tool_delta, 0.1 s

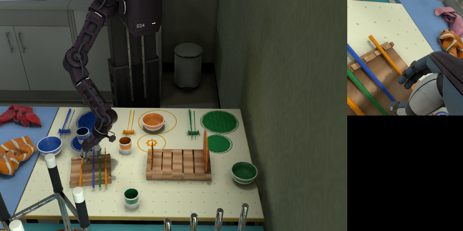R -329 1110 1151, 8 100 3, -93 8 -35, 28, tips 12 19 105, 20 59 105, 5 60 106, -8 34 55, -18 33 50. Base. Camera 1177, 0 61 79, 100 -1 0

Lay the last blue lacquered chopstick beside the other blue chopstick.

R517508504486501517499t500500500i500500500m500501500r500500500l500500500
